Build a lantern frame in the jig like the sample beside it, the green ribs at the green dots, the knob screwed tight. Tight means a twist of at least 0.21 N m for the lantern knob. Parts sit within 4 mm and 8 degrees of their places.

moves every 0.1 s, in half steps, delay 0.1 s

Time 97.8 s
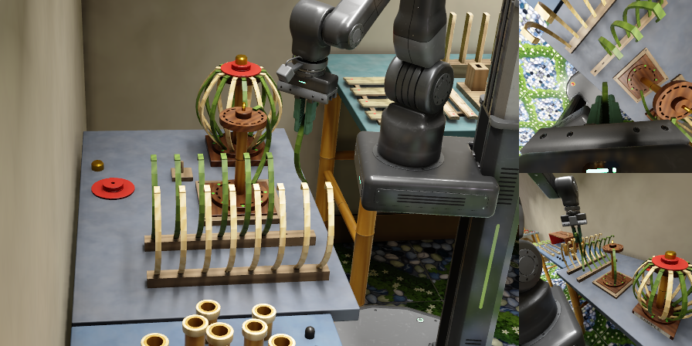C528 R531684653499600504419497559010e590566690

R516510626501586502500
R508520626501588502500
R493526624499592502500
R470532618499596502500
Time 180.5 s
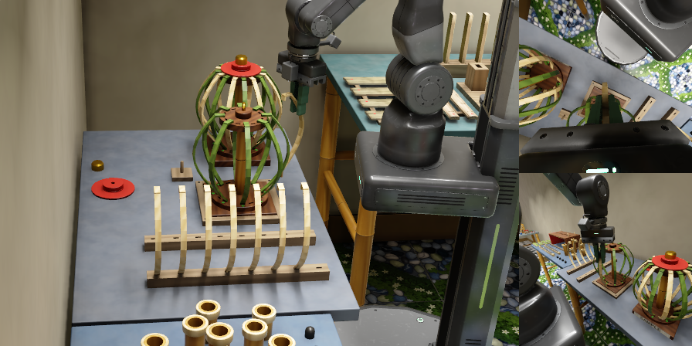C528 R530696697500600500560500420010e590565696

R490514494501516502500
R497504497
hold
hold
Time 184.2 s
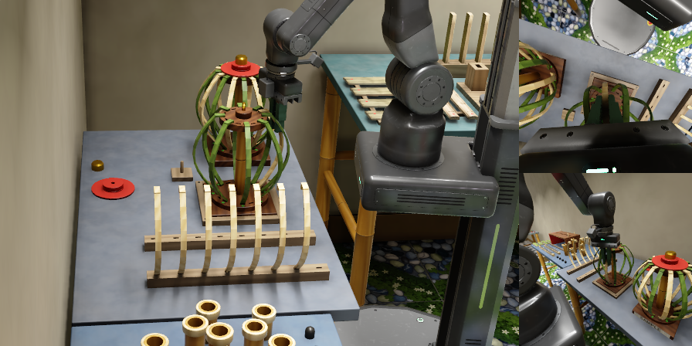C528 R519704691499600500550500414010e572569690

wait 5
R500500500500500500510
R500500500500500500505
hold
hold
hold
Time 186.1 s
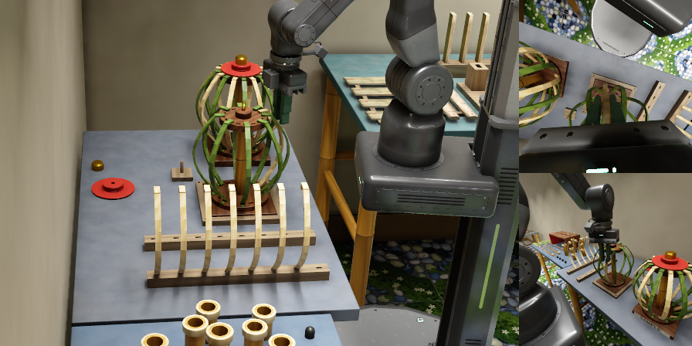C528 R522698693499600500552500414015e580567693

R517472485500432500509
R519474464502412499500
R519474441502402499500
R520478422501398498500
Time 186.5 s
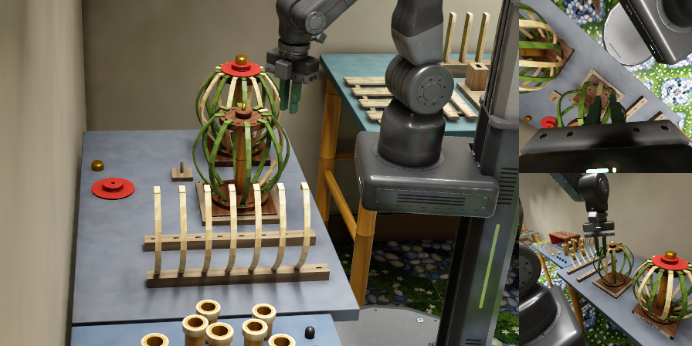C528 R526691690499600500585501447015e590565695

R518482408501398498500
R515484396499398498500
R512486391499398498500
R511488387501398498500
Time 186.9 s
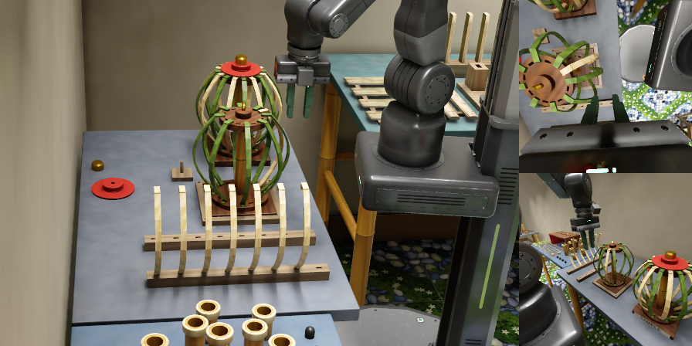C528 R529687671499600502598501520024e593565695

R508490384501398498500
R505492382501398496500
R503494383501398496500
R503496383501400496500
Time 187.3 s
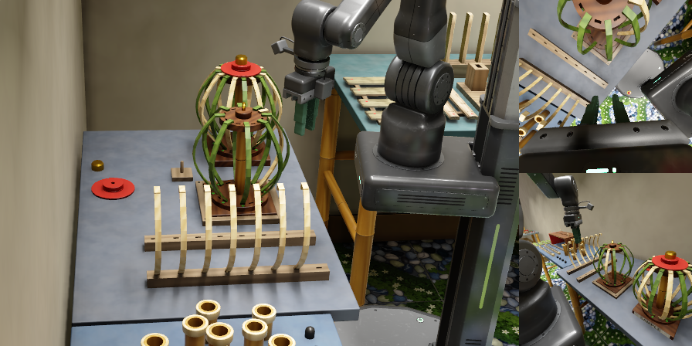C528 R531684646499600503557498582024e588566687

R501498382499400496500
R501502382501398496500
R499504384501398496500
R500510388501398496500
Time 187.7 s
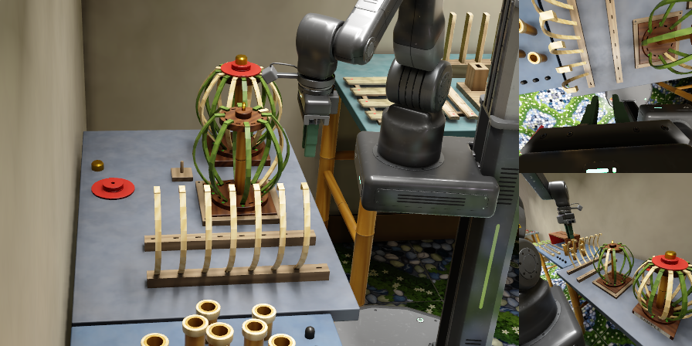C528 R531684621499600504485496599024e582569673

R501516398501398496500
R502524408501398496500
R501532427500398494500
R501542452500400494500
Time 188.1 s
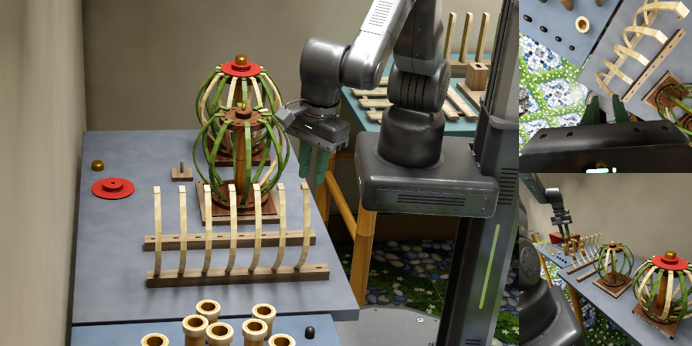C528 R531687599499600505421496561024e578576656

R500544477499408496500
R499542498499420496500
R497540513499444498500
R496544522499474498500
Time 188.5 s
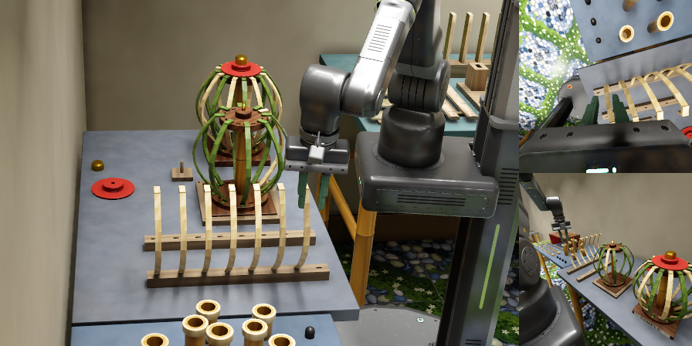C528 R531696592500600505400500497024e575580647

R497542526
R498534523
R498522517501502502476
hold
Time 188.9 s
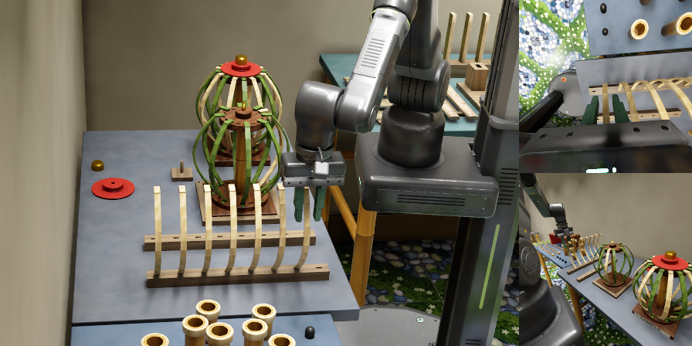C528 R531705596500600505401501486024e573582645

R501500502498500501500
R501498502
R501498502500500500500
hold
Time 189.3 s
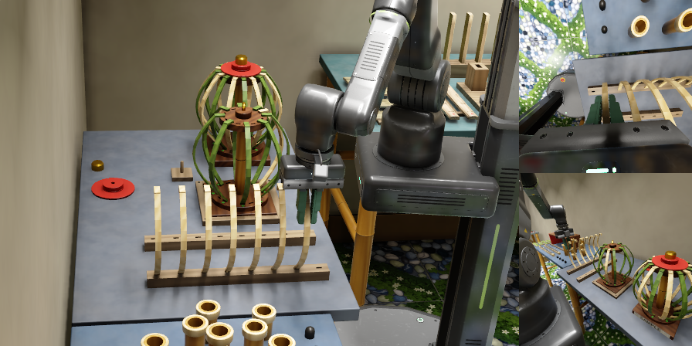C528 R531706597499600505401500486010e572582645

hold
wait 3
R501498504
hold
hold
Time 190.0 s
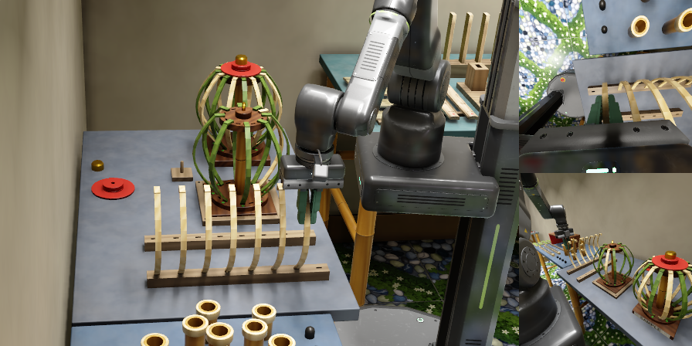C528 R531706597499600505401500486010e572582645

hold
R501486502
R501470504
R501458504500504500500
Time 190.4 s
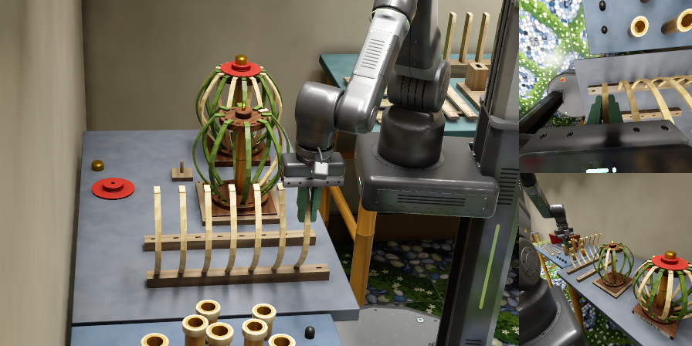C528 R531705597499600505401500486010e573582646

R500454508500512500500
R505456526501534502500
R514462550499558502500
R521470585499578502500
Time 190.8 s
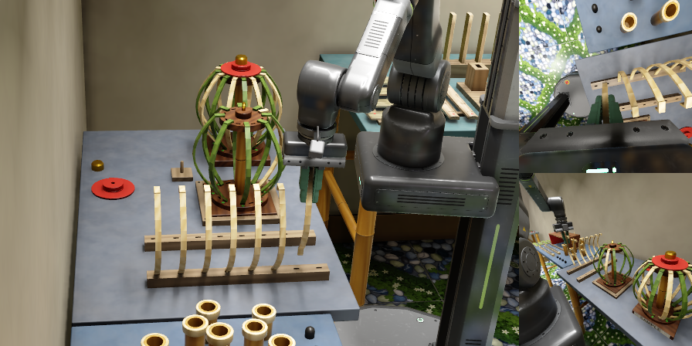C528 R531696601499600505400499504010e575578652

R525478613499590504500
R525488628499594504500
R523494630499592502500
R519500630499592502500
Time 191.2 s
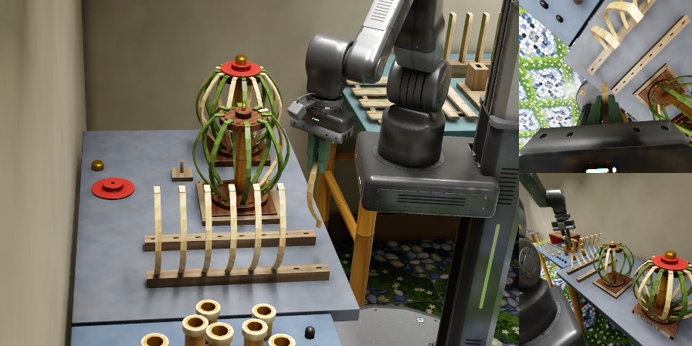C528 R536692625499600504424497564010e582570669

R515504629499592502500
R509508630499592502500
R503508632499592502500
R497510632501592502500
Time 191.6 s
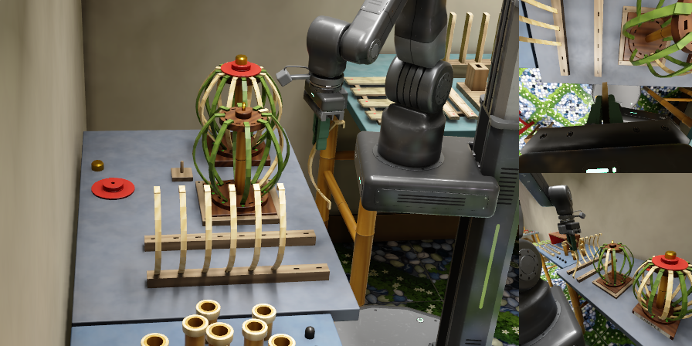C528 R539693652500600502482498598010e588566687

R490512629501594502500
R479512628501596502500
R470510626501598502500
R457510624501598502500
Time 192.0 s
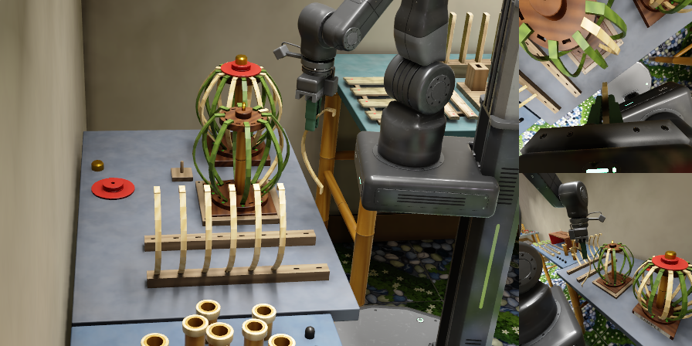C528 R537695680500600500550500586010e593565695

R445510619501598502500
R428506609501598502500
R414502596502596501500
R407502569502588499500
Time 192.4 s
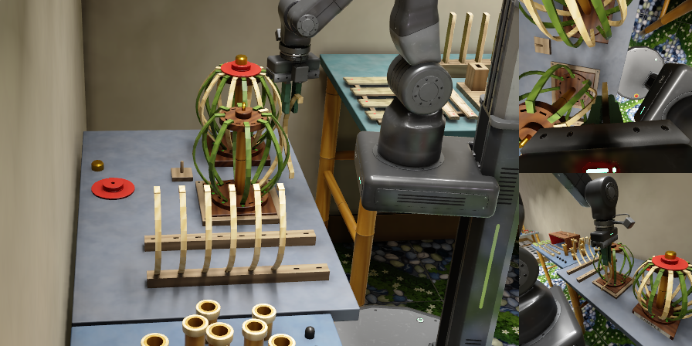C528 R524697704500600499595501530010e584566696

R410506543500578500500
R436508516500558500500
R466508499501538502500
R488504493501518502500
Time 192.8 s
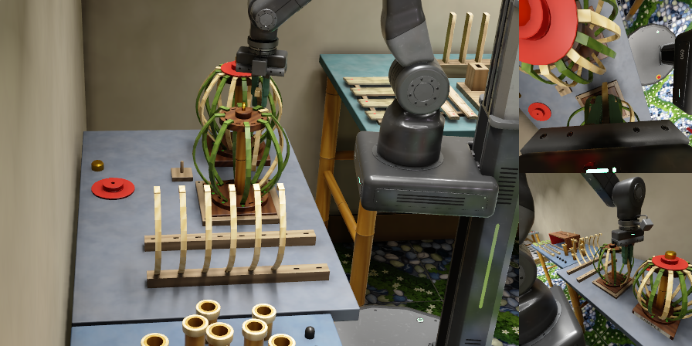C528 R509698712500600499598500480010e568569697

R497502497
hold
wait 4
R501500498
hold
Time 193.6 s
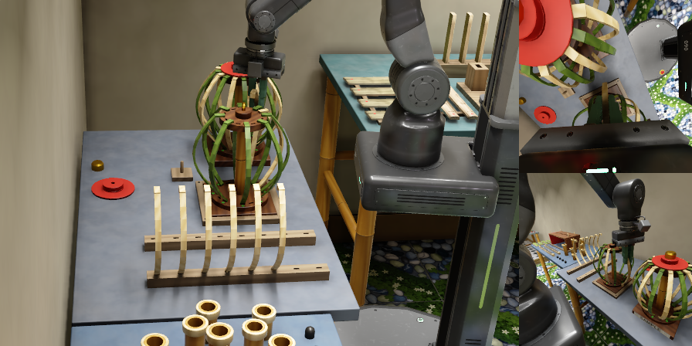C528 R508699711500600499597500475010e566570697

hold
hold
R501500498
R500500494
R499500490
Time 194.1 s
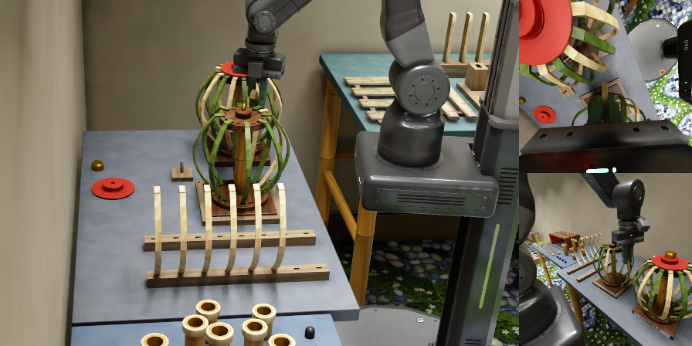C528 R508699711499600499597500475010e566570697

R499500488
R499500488
R499500488
R499500490
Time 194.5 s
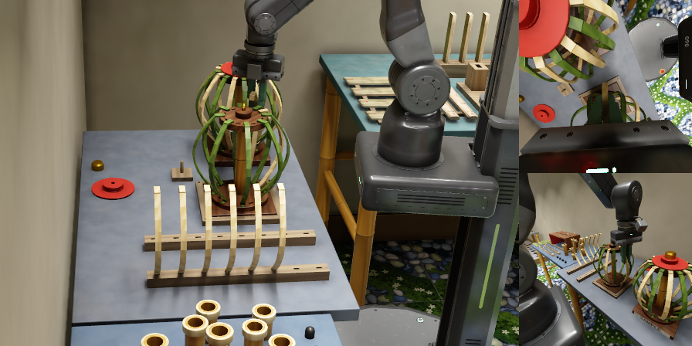C528 R507699708500600499597500475010e566570696

R497500490
R497500488
R499500488
R499498488
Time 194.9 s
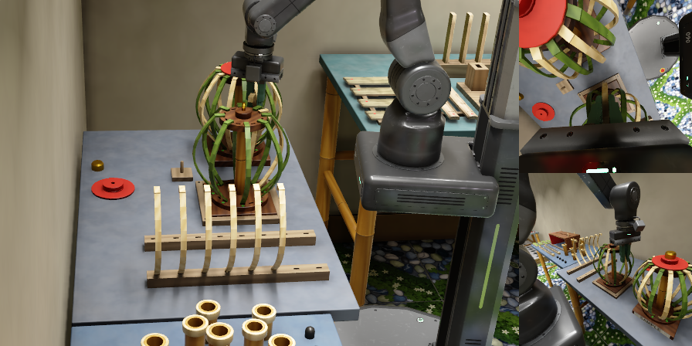C528 R507699706500600499597500475010e566570695

R499500490
R499500490
R499500488
R499500488
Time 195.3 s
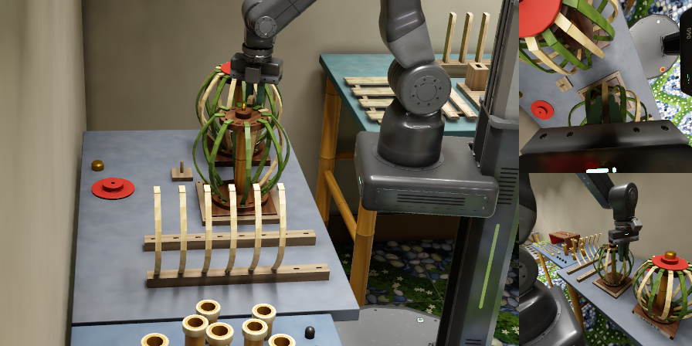C528 R506699703500600499597500475010e565570694

R498500492
R499502496
R501504498
R501504498
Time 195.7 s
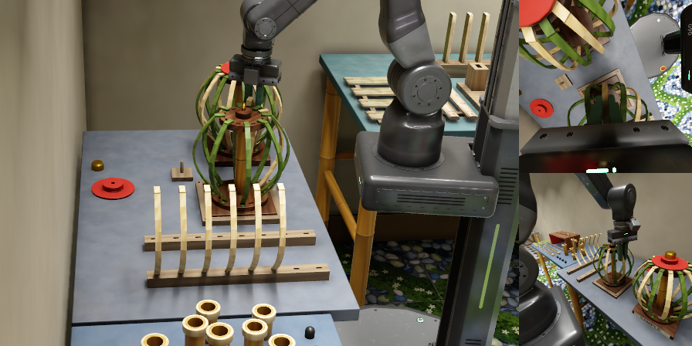C528 R506700702500600499597500475010e565570694

R500504500
R500504500
R502504501
hold
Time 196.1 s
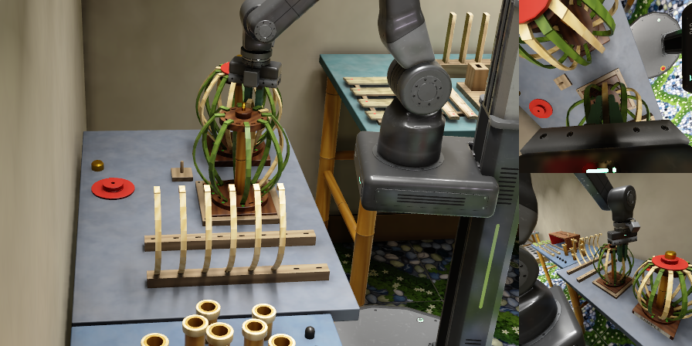C528 R506701701500600499597500475010e564571693

R500504500
R500504500
R500506500
R502508501
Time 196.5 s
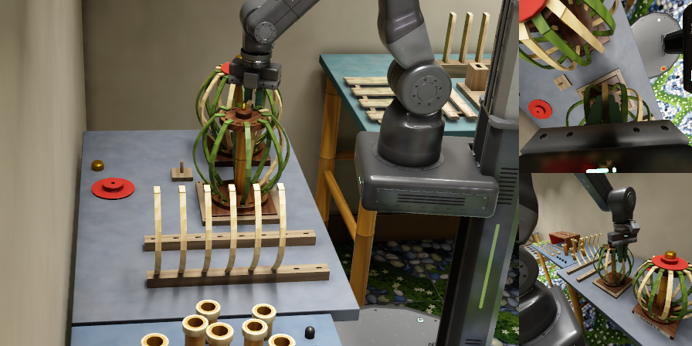C528 R506702701500600499597500475010e563571693

R502508501
R502508499
hold
R500502500
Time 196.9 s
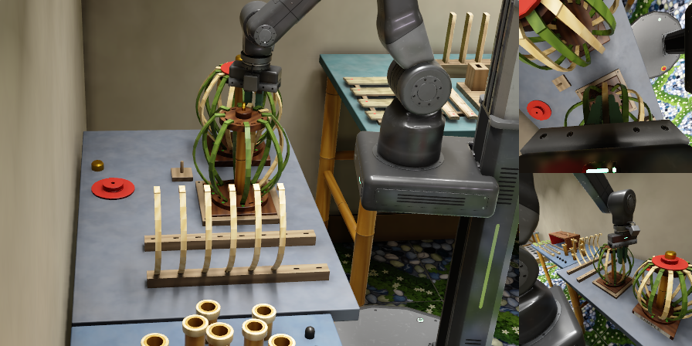C528 R506704701500600499597500475010e561571693

R500500500
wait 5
R502500499500500500510
R502500499500500500505
hold
hold
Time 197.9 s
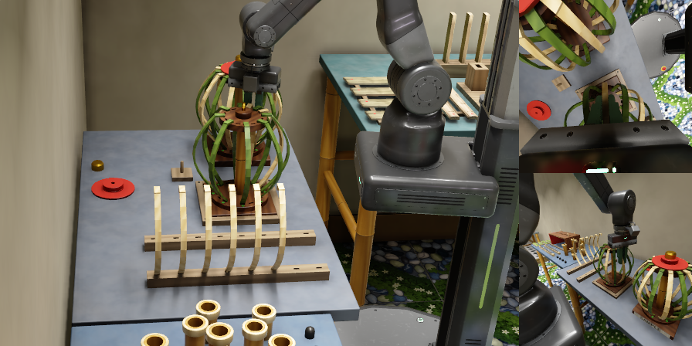C528 R506704701500600499597500475010e561571693

hold
hold
R501494504
R503482510
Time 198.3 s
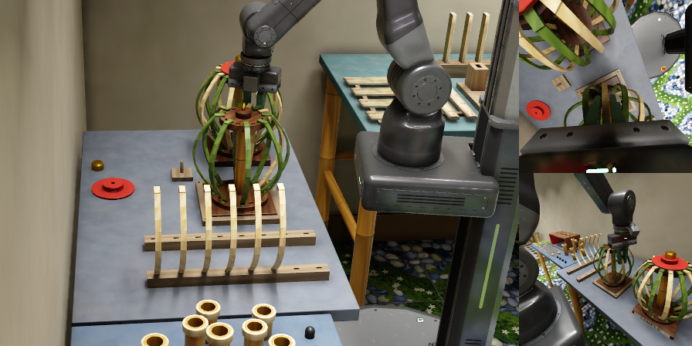C528 R506704701500600499597500475015e561571693

R505468517501498502500
R508456523501496502500
R509446518500482500509
R508440500500456500500
